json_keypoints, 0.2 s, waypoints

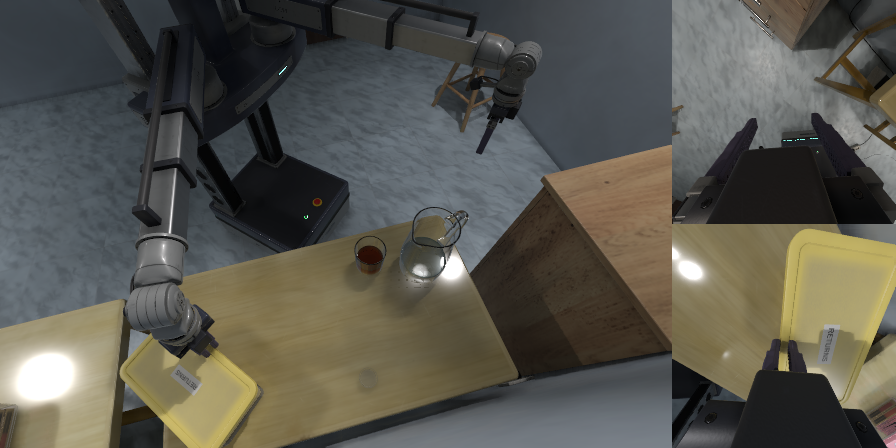R 484 -676 118, -1 -12 -99, -5 -99 12, 12. L 792 169 117, 0 0 -100, 0 -100 0, 80. Camera 803 -603 795, -31 40 -86, 85 52 -6
{"right": {"points": [484.9, -661.8, 236.9, 484.5, -660.0, 115.9, 482.9, -691.5, 119.6]}, "left": {"points": [792.5, 168.8, 236.5, 792.4, 119.0, 116.5, 792.4, 219.0, 116.6]}}

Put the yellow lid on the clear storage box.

{"right": {"points": [484.4, -662.0, 232.5, 483.7, -666.2, 112.2, 482.8, -686.0, 114.5]}, "left": {"points": [793.2, 169.2, 231.3, 793.1, 119.2, 111.3, 793.1, 219.2, 111.3]}}
